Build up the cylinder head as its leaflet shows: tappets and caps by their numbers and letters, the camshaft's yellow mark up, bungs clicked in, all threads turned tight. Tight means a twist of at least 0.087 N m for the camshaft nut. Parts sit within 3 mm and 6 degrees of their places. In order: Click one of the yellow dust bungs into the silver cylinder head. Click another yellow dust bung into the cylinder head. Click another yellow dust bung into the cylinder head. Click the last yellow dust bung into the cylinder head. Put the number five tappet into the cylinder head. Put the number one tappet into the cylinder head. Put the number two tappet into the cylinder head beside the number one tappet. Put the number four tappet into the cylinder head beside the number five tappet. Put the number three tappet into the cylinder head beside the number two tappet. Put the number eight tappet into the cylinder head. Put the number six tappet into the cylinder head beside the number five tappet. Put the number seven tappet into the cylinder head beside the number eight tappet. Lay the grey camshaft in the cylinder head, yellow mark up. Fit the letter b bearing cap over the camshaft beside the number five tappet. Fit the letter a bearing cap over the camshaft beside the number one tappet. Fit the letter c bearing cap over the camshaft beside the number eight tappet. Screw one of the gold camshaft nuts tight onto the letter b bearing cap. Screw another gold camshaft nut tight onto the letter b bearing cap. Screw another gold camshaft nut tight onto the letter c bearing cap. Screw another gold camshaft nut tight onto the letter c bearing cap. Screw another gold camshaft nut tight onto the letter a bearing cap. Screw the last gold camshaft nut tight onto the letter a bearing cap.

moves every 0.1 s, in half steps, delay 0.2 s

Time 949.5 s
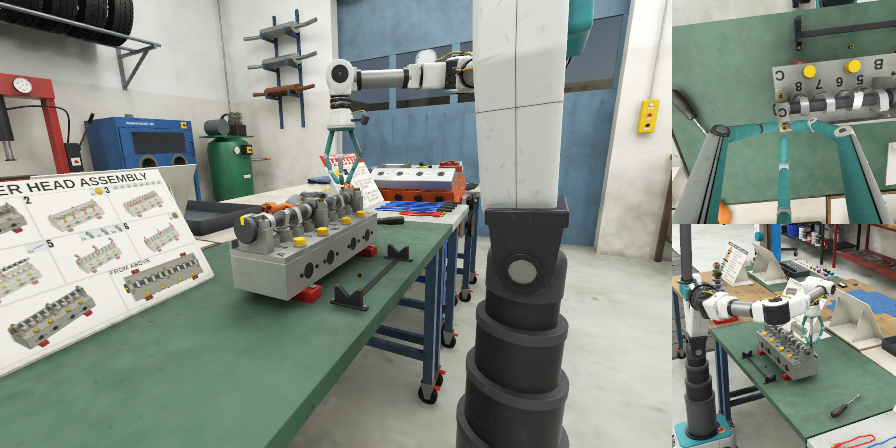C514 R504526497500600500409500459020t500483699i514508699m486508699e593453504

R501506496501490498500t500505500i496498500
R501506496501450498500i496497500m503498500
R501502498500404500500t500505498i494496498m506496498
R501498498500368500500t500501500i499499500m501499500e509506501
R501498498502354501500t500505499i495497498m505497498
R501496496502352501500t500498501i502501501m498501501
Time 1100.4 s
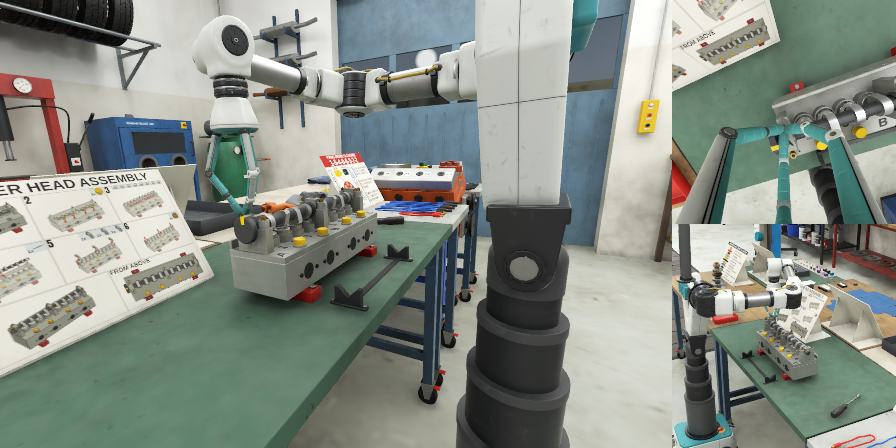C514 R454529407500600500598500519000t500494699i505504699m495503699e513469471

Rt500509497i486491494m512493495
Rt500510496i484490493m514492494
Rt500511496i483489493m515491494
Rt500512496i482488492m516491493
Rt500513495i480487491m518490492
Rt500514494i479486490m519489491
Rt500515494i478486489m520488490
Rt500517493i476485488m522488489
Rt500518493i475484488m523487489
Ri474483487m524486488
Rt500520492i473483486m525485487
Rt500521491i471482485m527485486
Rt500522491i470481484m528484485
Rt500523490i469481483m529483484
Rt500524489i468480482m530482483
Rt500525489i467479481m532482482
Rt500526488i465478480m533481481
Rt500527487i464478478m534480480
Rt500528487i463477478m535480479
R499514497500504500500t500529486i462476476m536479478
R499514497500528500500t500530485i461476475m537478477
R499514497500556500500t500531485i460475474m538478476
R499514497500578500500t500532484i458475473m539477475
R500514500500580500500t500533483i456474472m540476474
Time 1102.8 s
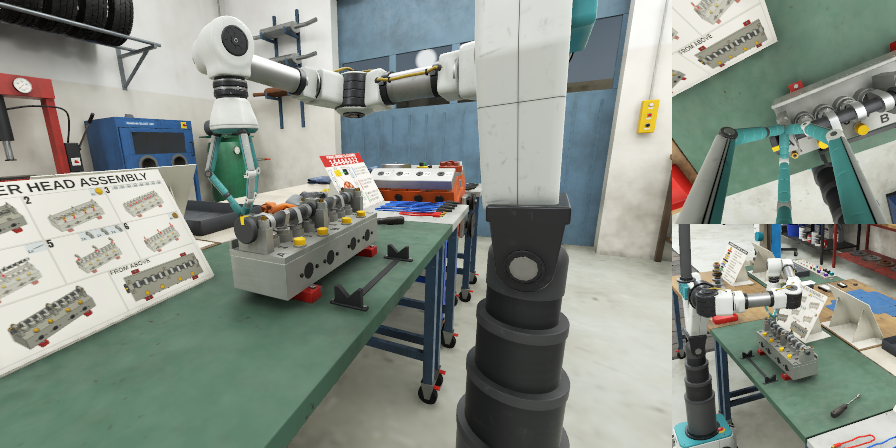C514 R454529407500600500599500511000t500494698i505504699m496503698e513469471

R500514500500558500500
R500514500500532500500t500528486i456476472
hold
hold
hold
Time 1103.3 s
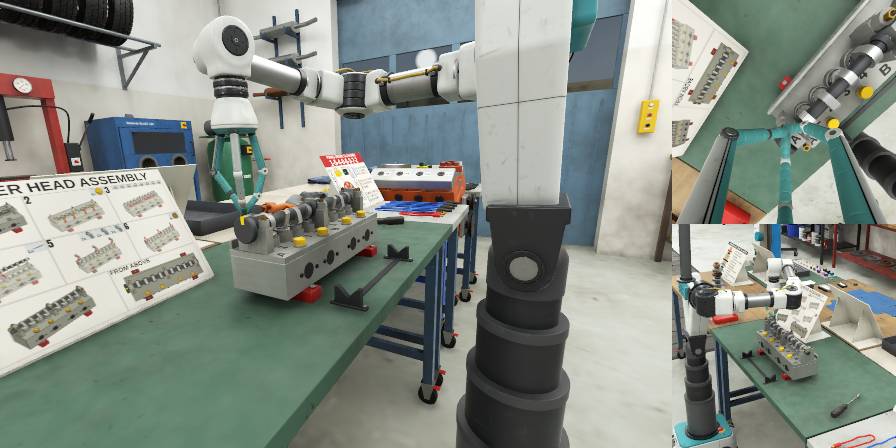C514 R454529407500600500595500468000t500500695i506501699m497505698e514470471

R500514500501524498500
R500514500501550498500
R500514500500570500500
R500514500500570500500
R500516500502550501500
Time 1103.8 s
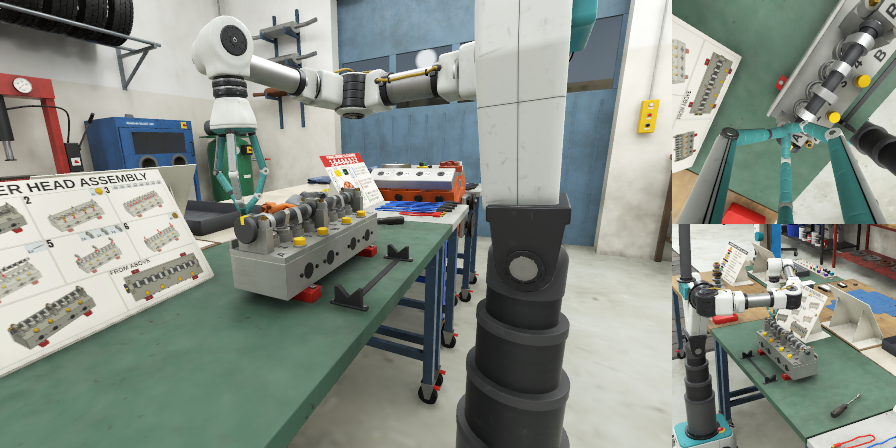C514 R454529407501600499588499452000t500500695i506501699m498505698e513470471

hold
R499508497500510500500t500485508i512518508m477500511
Rt500482510i511519512m474500515
Rt500491506i500513505m484495509
R498502499m491491502
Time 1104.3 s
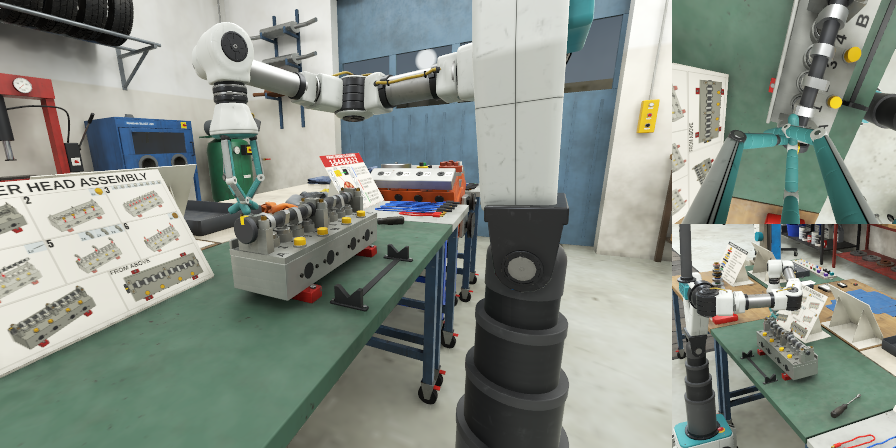C514 R454531407500600499571499429026t500514690i492483691m526499687e514471471

R498504499t500492504i497510501m485495505
Rt500491505
Rt500492504m485495505
Rt500492504m485495505
Rt500489506i501512504m481497507
Rt500488506i502513504
Rt500486507i505515505m478499509
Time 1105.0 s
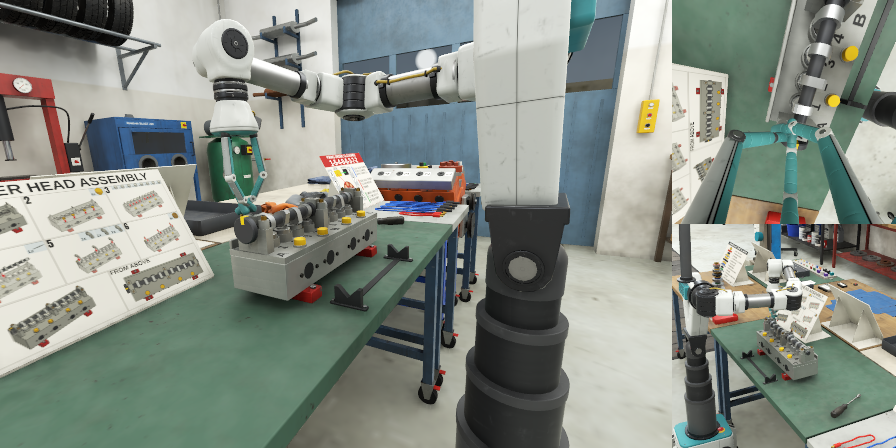C514 R454530406500600499570499429016t500510693i497487695m520502691e514471471

Rm478499508
Rt500487506
R497512501502498501500
R497514501504498501500
hold
R499514502
hold
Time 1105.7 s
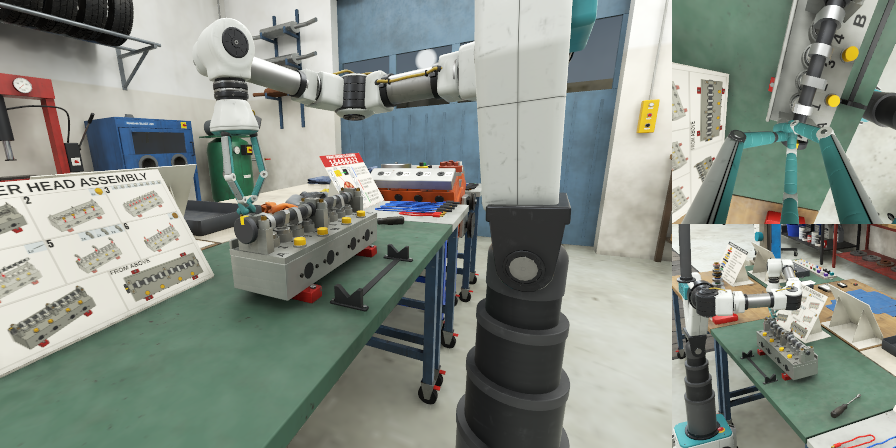C514 R454530406500600500571500429013t500509694i499489696m518504693e514471471

hold
hold
Rt500487505
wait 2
R499514502500528500500t500486506m480498507
R499514502500558500500
R499514502500580500500
R497514501503586499500
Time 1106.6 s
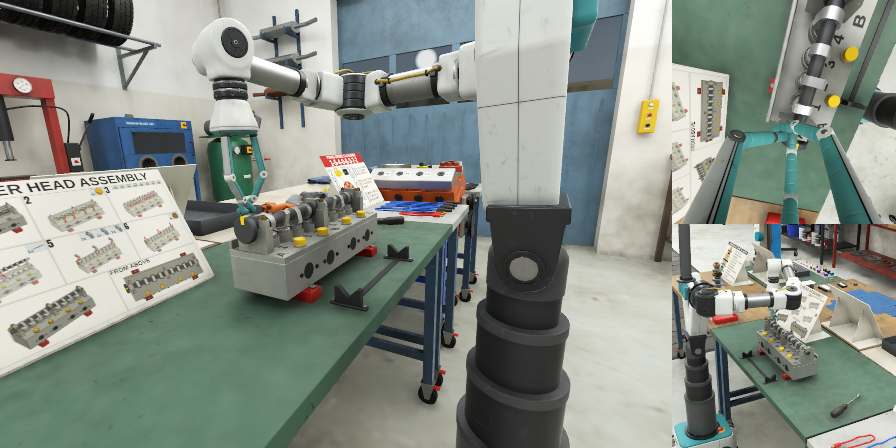C514 R454530406500600500569500427013t500509694i499489696m518504693e513470471

R497514498503588499500i503512503
R495514497503588499500
R497514498502590501500
R497514498502584501500t500488505i501511503m482498506
R497512501502560501500i501512503m482499506
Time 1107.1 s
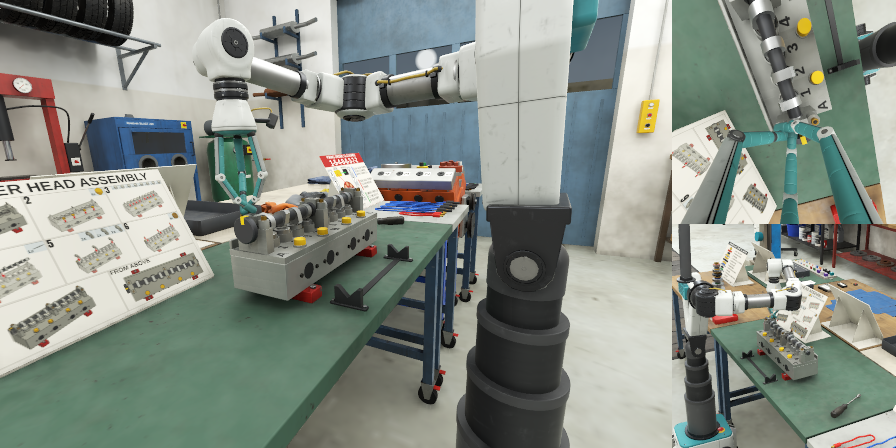C514 R454530407501600500514500401012t500508694i500489696m518504693e513471471

R499512502500532500500i500512502m483498506
Rt500490504i499511502
Rt500494503i495509500m488495504
Rt500497501i491506498m492493502
Rt500497502i492507499m491492503
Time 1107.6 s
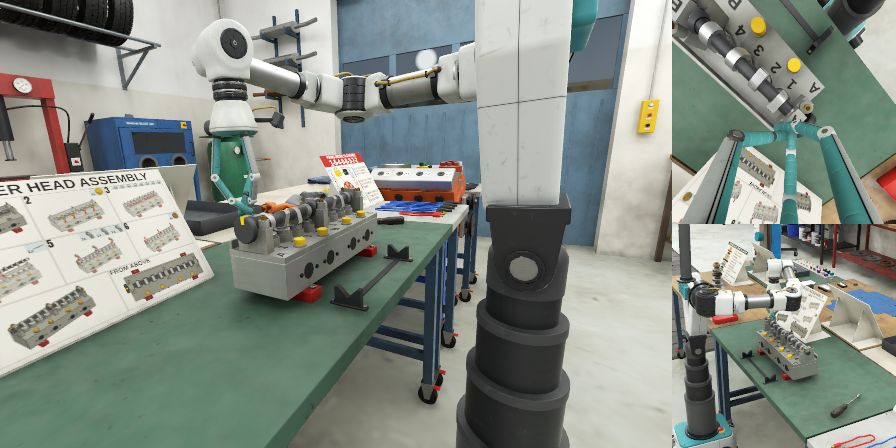C514 R454530406501600500475500403011t500507695i500489696m517503693e513472470

Rt500499501i489505497m494491501
Rt500502499i486503495m497488499
Rt500496502i493507499m490492503
Rt500499501i490505498m494490502
Rt500506498i481501493m501486497
Rt500504498i485497493m503492497
R502506501t500497500i494502497m495497501
R502500501502498501500t500483504i509511502m480505506
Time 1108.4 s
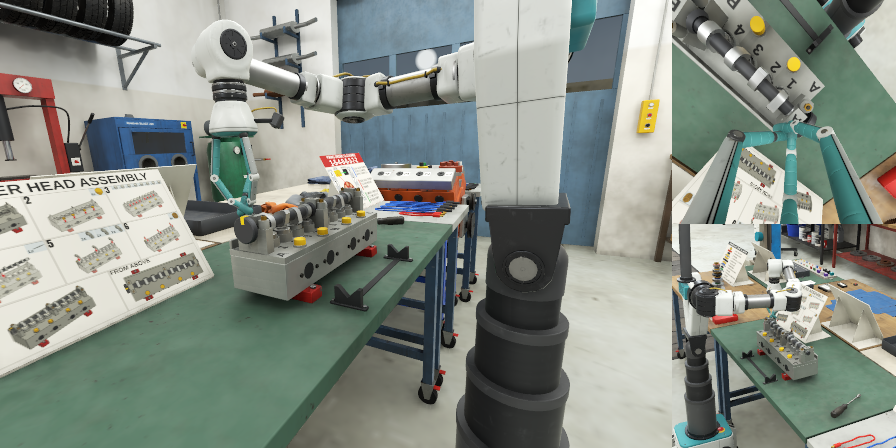C514 R454531407501600499475500403013t500508694i499488695m518503692e513472471

R503488499t500475506i518517505m471510509
R502480501t500475507i518516505m471510509
R502476501t500475507
R502478501i504509502m489497502
Rt500499500i499507501
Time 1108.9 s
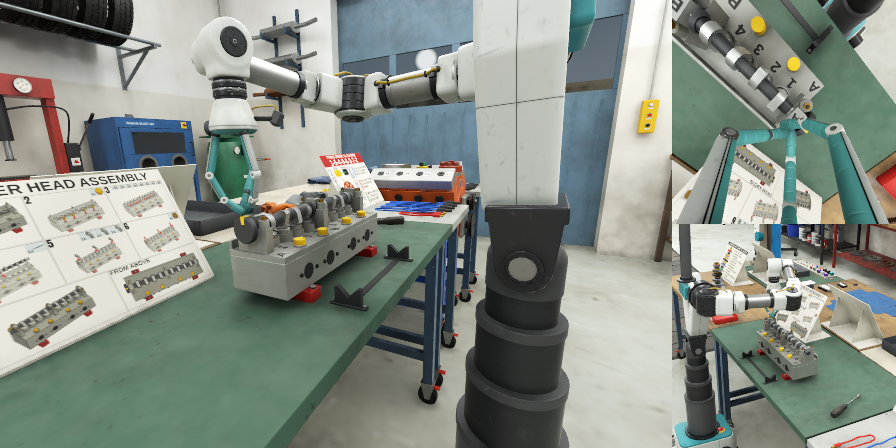C514 R454529406500600500475500403007t500493697i512498698m497511698e513471471

Ri498504500
Rt500503499
R499498497
Rt500501500
Rt500503500i498499500m503498500
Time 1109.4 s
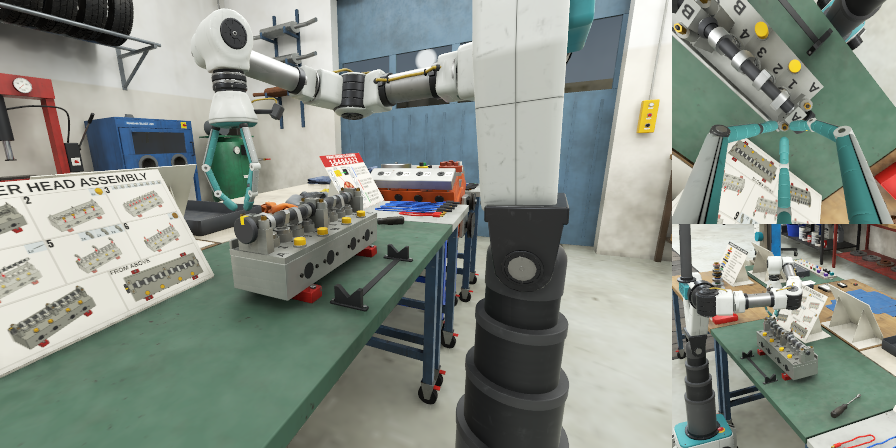C514 R454526407500600500475500403020t500483699i514508699m486508700e513470471

R501500496t500504500i496498500m504497500
R501502496500490500500t500505500m504497500
R501502496500448500500t500504500i496498500m503498500
R501502496500402500500t500504499i495497498m506497498
R502500497500370500500t500514494i481489492m520489491
R502498497500358500500t500503499i496498499m504497498
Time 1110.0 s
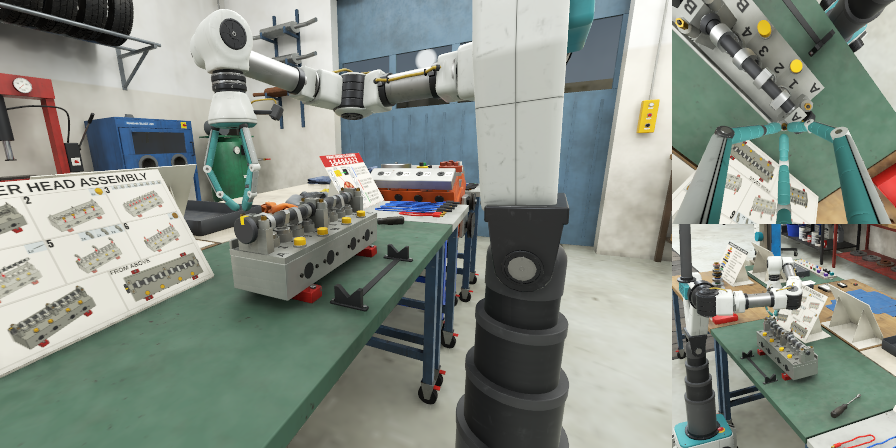C514 R454527407500600500484500401009t500489699i510506699m491505700e513470470

R502498497500356500500t500509497i488493495m512493495
R501498498502356501500t500497502i503502502m496503502
R501500498502356501500t500499500i499500500m501500500
R501498498500354500500t500497502i503502502m497502502
R499498497500354500500
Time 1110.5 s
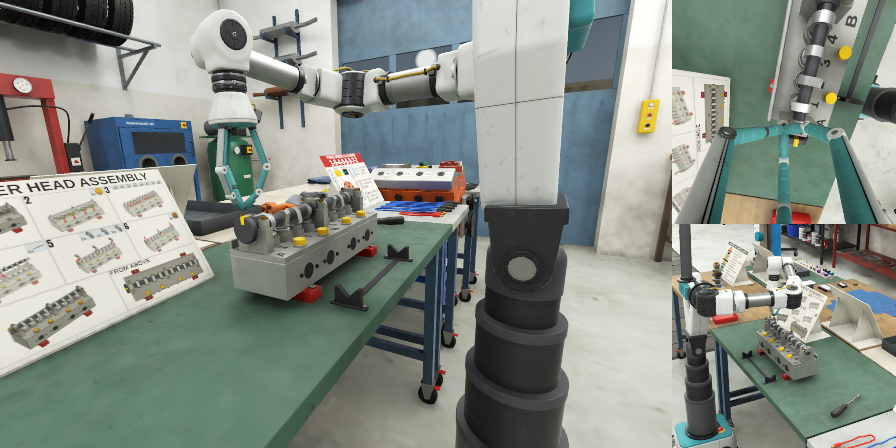C514 R454527407500600500575500434000t500493698i505502698m495502698e513469471

R499498497500354500500t500499501
R499498497500356500500m499501500
R502498497500356500500
R502498497500356500500
R502498497500354500500
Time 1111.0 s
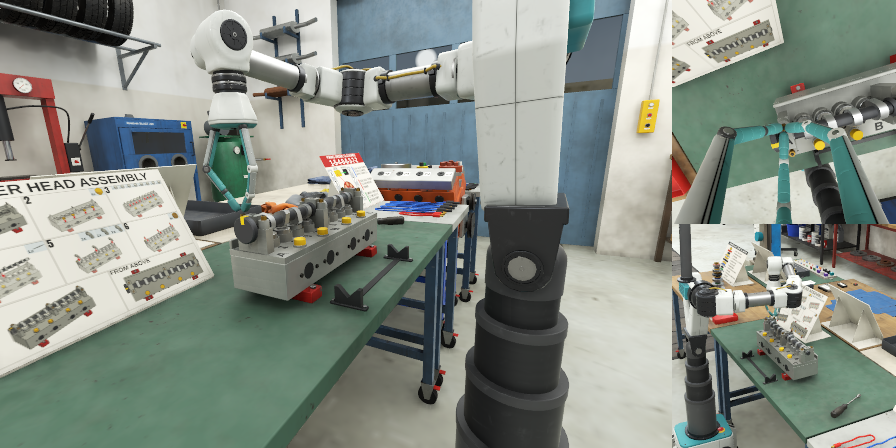C514 R454527407500600500594500534005t500491700i508504700m493504700e513468471

R499498497500354500500
R499498497500354500500
R499498497500356500500
R502498497500356500500
R502498497500356500500
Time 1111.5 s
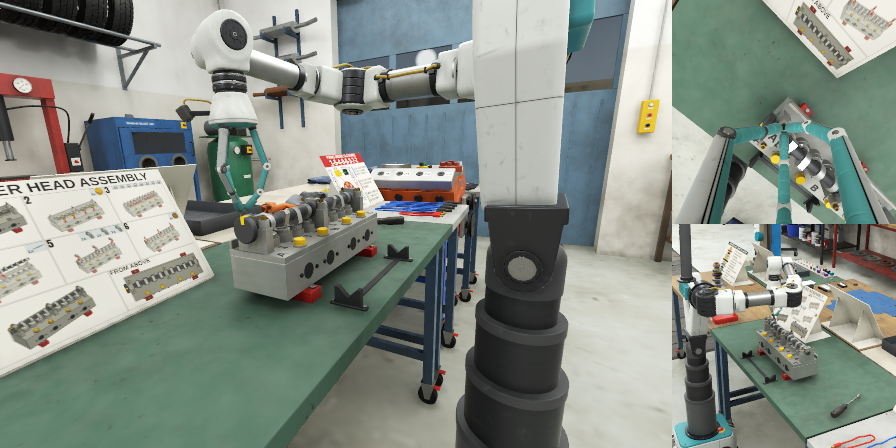C514 R454527407500600500515500599005t500491699i508504700m492505700e513467471

R501500498500354500500
R499500497500354500500
R499500497500354500500
R499504497500354500500
R502510497500366500500
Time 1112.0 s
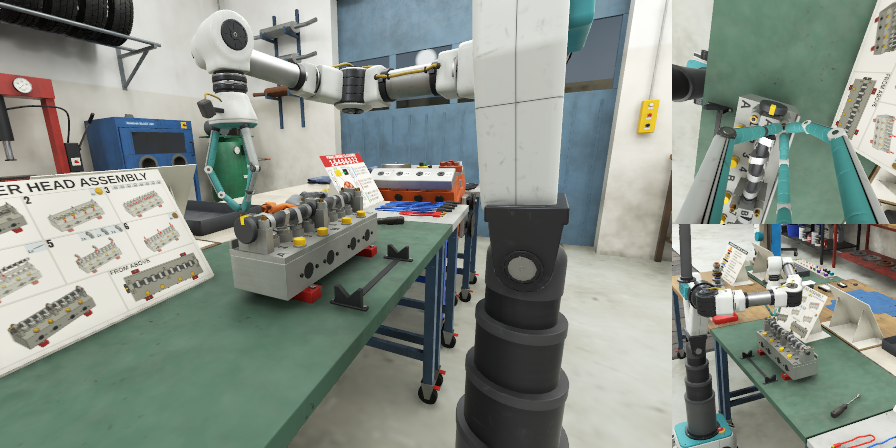C514 R454527407500600500420500560005t500491699i508504700m492505700e514466471

R502516497500408500500
R502516497
R499510497500486500500
hold
hold
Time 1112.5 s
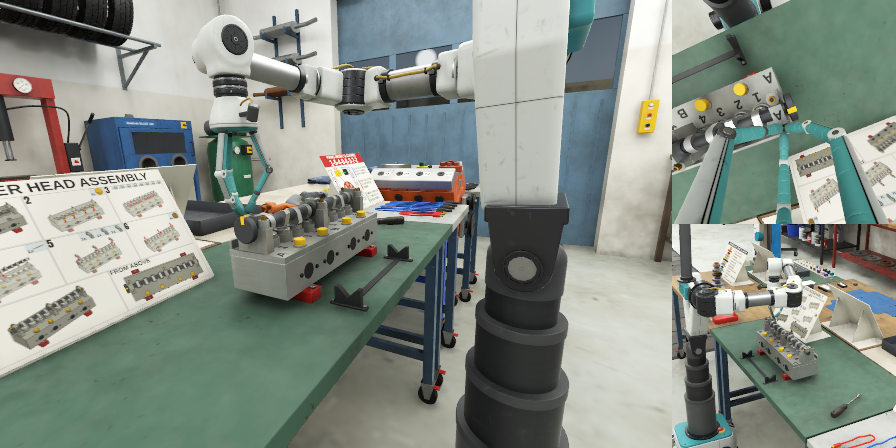C514 R454529407500600499402500482005t500491699i508504700m492505700e514467471

Rt500498501i499500500
R498512499t500503501i495498500m504497500
R499516497
Ri496497500m504497500
Rt500504500i499499499m500500499
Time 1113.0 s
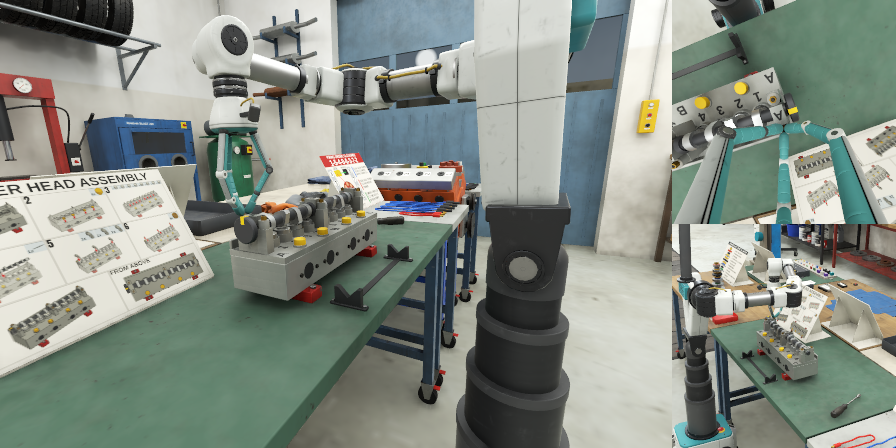C514 R454529407500600499402500480002t500492699i506503700m493504700e514467471

hold
Rt500504500
R497516498
Ri500499500
Rt500503501
Rt500503499i494496497m505497498
Rt500505498i491494496m509495497
Rt500506497i490493495m509494496
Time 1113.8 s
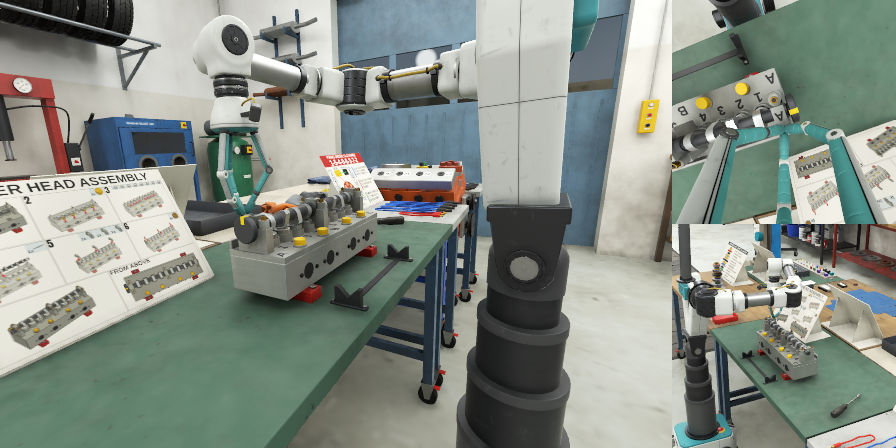C514 R454529407501600499402500480001t500495699i506504700m493504699e514467471

Rt500506498i489495496m511495496
Rt500508498i487494496m512495496
Rt500509497i486494495m513494495
Rt500510496i485493494m515493494
Rt500511496i483492493m516492494
Rt500512495i482491492m517492493
Rt500513495i481490492m519491492
Rt500514494i479490490m520490491
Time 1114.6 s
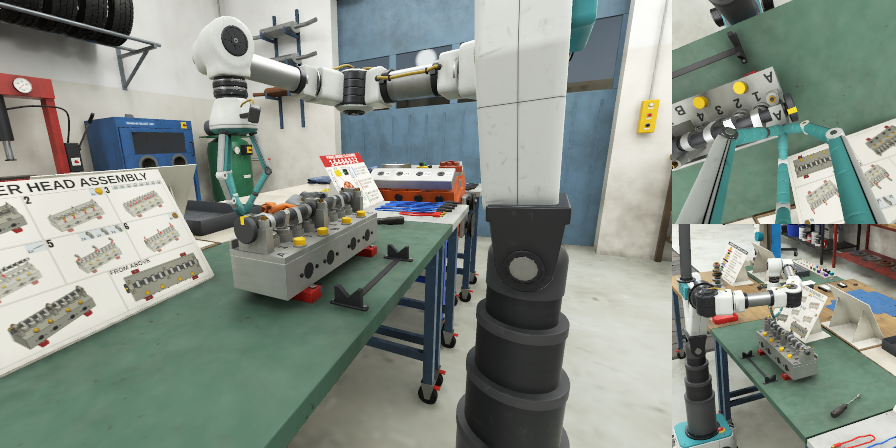C514 R454529407500600499402500480000t500495698i506502698m493502698e514468471

Rt500515494i478489490m521489491
Rt500516493i477488489m523489490
Rt500518493i475487488m524488489
Rt500519492i474487487m525487488
Ri473486486m526487487
Rt500521491i472485485m528486486
Ri470484484m529485485
Rt500523490i469484484m530484485
Rt500524489i468483482m531484483
Rt500525489i467482482m533483483
Rt500526488i465482481m534482482
R501512498501504498500t500527487i464481479m535482480
R501512498501526498500t500528487i463480479m536481480
R501512498501552498500t500529486i462480477m537480478
R501512498501572498500i461479476m538479477
R501512498501578498500t500530484i459479475m539478476
R501512498500580500500t500531484i457478474m539477475
R501512498500576500500
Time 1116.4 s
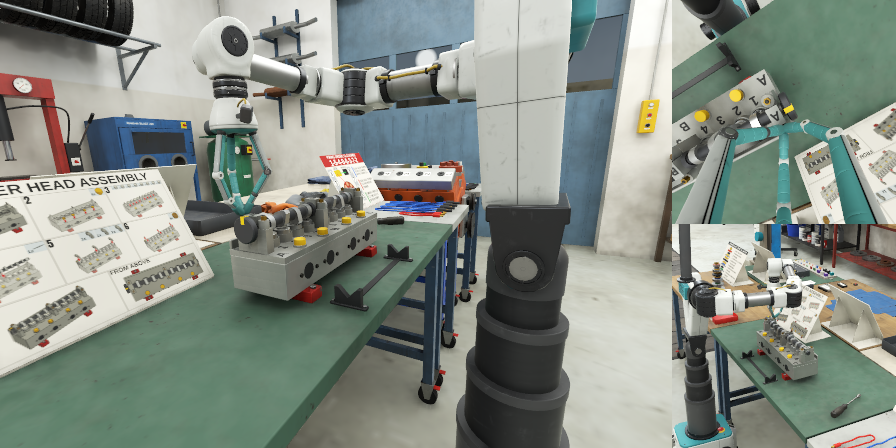C514 R454529407500600499400500503000t500495698i507501698m495503698e514468471

R502512497500556500500
Rm538475475
hold
R499512497501504498500
hold
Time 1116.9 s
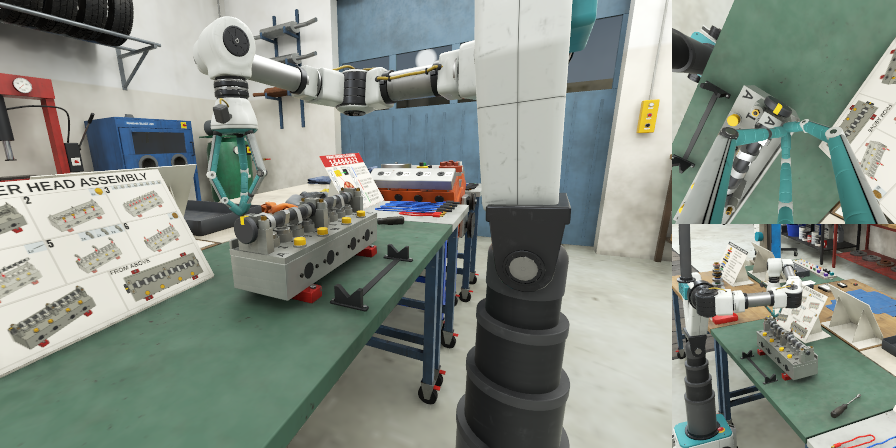C514 R454529407499600499412500547000t500499695i507500698m497506698e514468472

hold
R499514497501524498500
R499514497501548498500
R499514497501566498500
R499514497500568500500
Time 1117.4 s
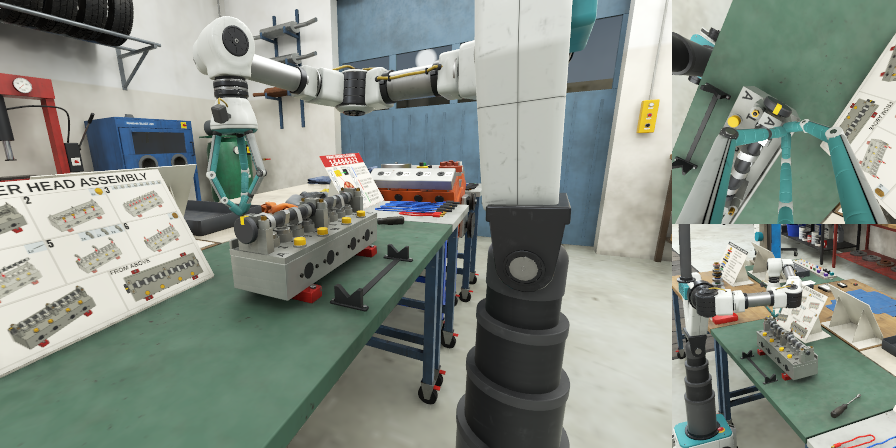C514 R454529407500600499413500550000t500499695i507500698m497506698e514468471

R499514497500550500500
hold
hold
hold
hold
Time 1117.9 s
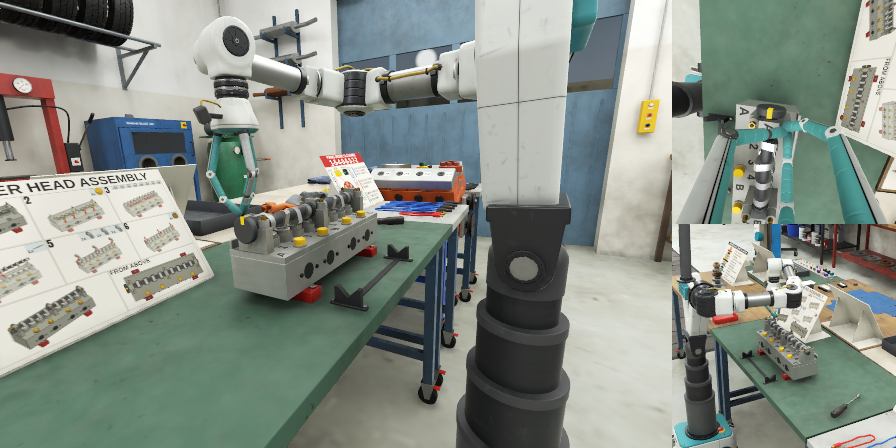C514 R454529407499600499438500579000t500499695i508499698m498508698e514468471

hold
R499500497500500500500
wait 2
Rt500521489m528472478
Rt500511495i477499488m505483494
Rt500510496i479500491m504484496
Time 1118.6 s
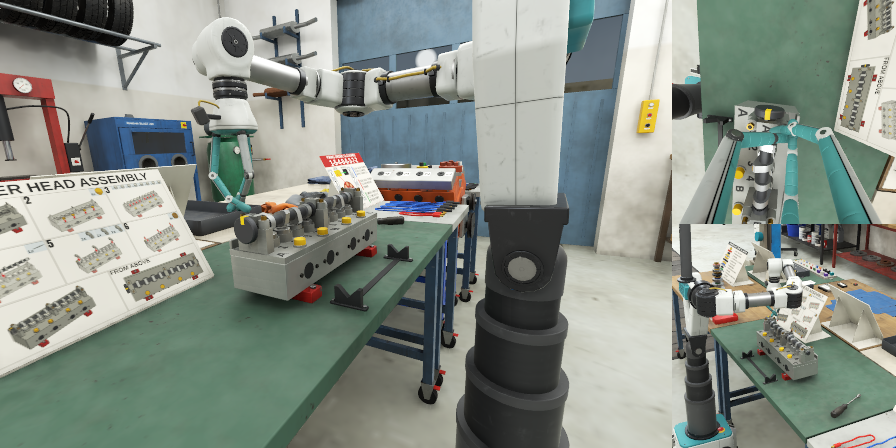C514 R453530407500600499438500579030t500515688i488481687m527499684e514468471

R501502498t500504500i487505497m496488501
R503508499503502499500t500496504i497510503m486494507
R503508499t500485508i510518509m474501512
Rt500483509i512519510m472503513
Ri510518508m474502511
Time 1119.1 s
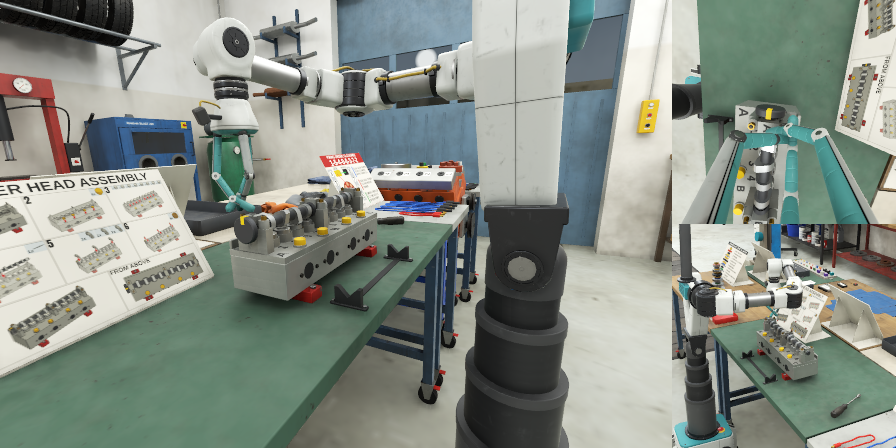C514 R454530407500600499439500579027t500514691i490482690m526499687e514468472

Ri508518507
hold
hold
Rt500489504
Ri506517506
hold
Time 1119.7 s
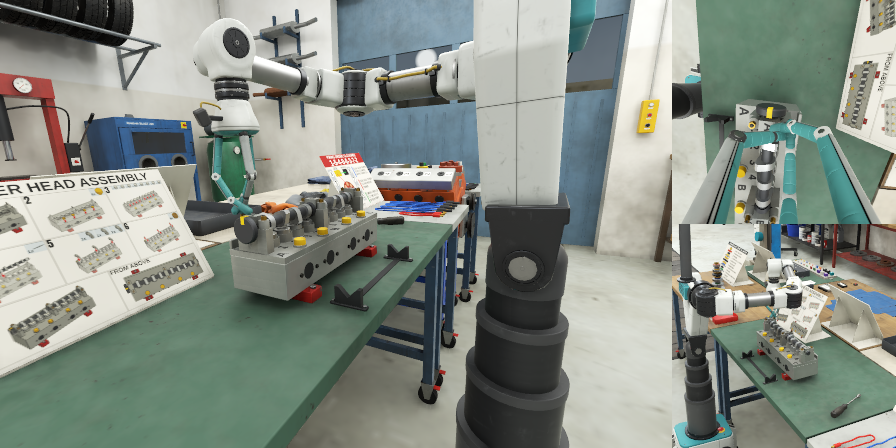C514 R454530407500600500439500579015t500508695i497484694m518501692e514468472

Rt500489504
R498506496500510500500
R498506496500536500500
R498506496500562500500
R498506496500580500500
R498506496502588501500
R498506496502590501500
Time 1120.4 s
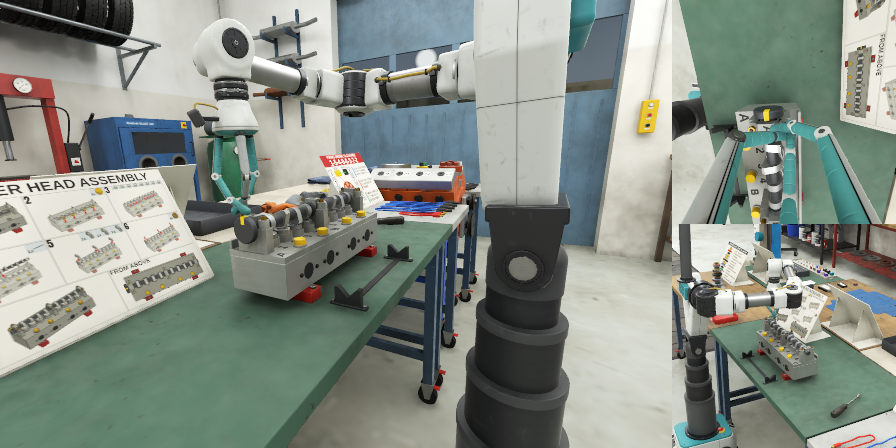C514 R454530407501600500458500591015t500508695i497484694m518501692e514468471

R499506497502590501500m480502508
R499506497500590500500
R499504497500582500500t500495502i498512504m486498506
R498506496502556501500t500488504i506517506m480502508
hold
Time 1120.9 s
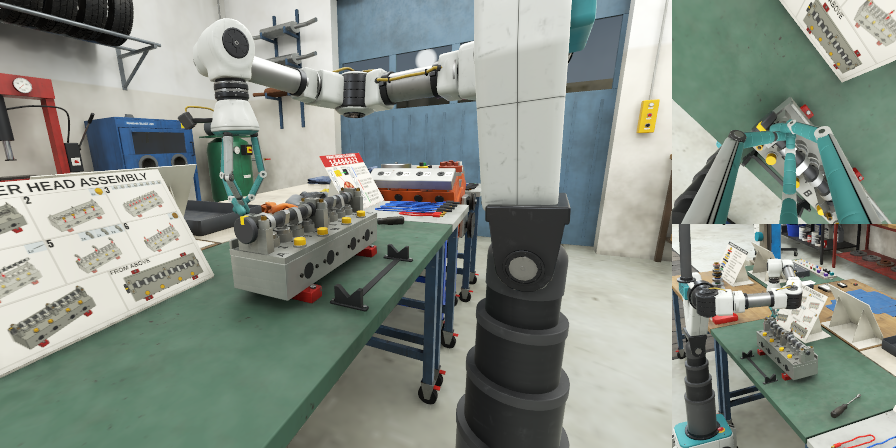C514 R454530407500600500522500598015t500508695i497485694m518501692e514469471

R501502496
Rt500489504m481500507
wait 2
R501498496i504513504m481501507
R501494496t500485504i507515504m478503507
R501486496t500480505i512518504m473506507
R501478496t500478504i514518503m471506506
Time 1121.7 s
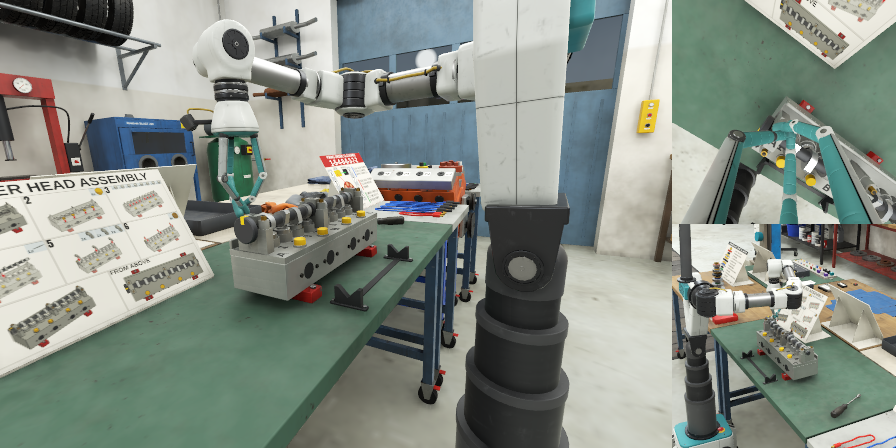C514 R454530407500600500539500592012t500507695i500487696m517502693e514469471

R499472494m473505506
R499474494t500487502i503509500m485501502
R499482497500502500500t500498500
R501490498
hold
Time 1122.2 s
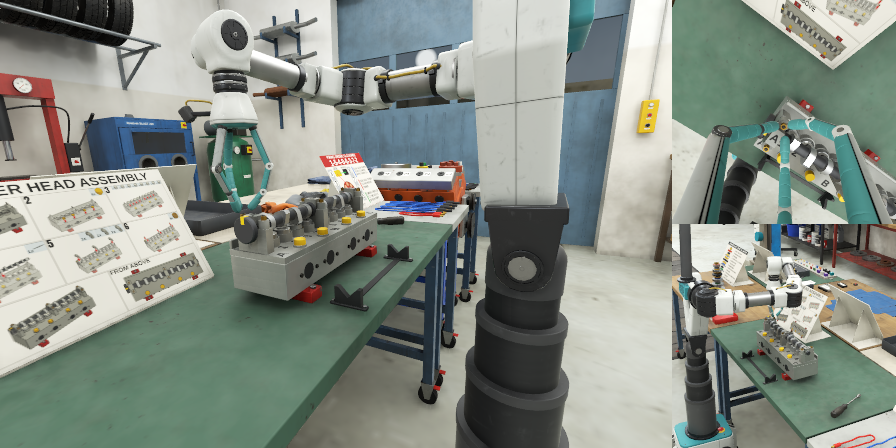C514 R454526407500600500539500592019t500484700i515506699m487509699e513467471

hold
hold
R499504497t500505500i496497500m504498500
R499510497500492500500
R501510496500452500500t500505500i496498500
R501506496500404500500t500503500i497498500m503498500
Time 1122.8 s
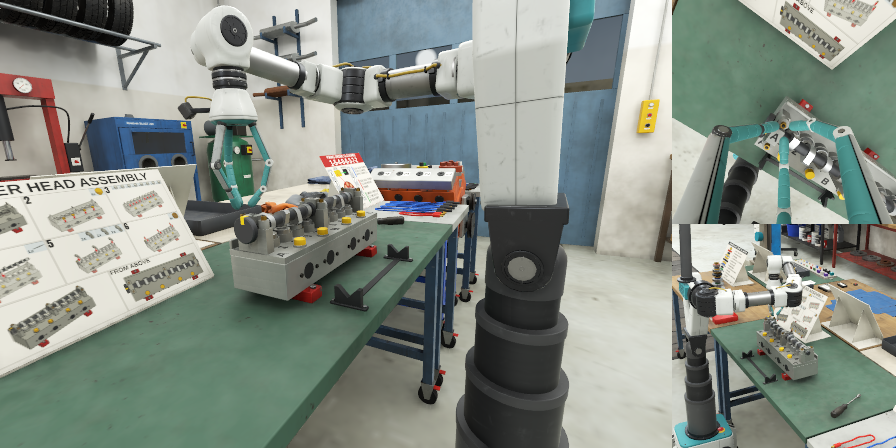C514 R454526407500600500540500592016t500486700i512507699m487507699e513467471

R502500497500370500500t500508497i490494496m509494496
R501498498500356500500t500501500i499499500m501499500
R501498498500354500500t500504499i495497499m504498499
R501498498500354500500t500504499i495497498m505498499
R501498496500354500500t500498501i502501501m499501501
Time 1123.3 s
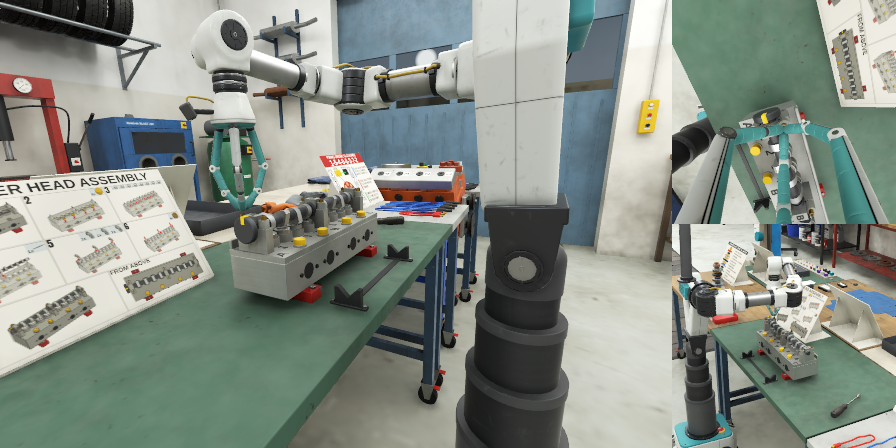C514 R454527407500600500465500594002t500492699i506503698m493504698e514467471

R501500496500354500500i503502501
R501506496500352500500
R501510498500360500500
R501514498500402500500
R501514498500448500500
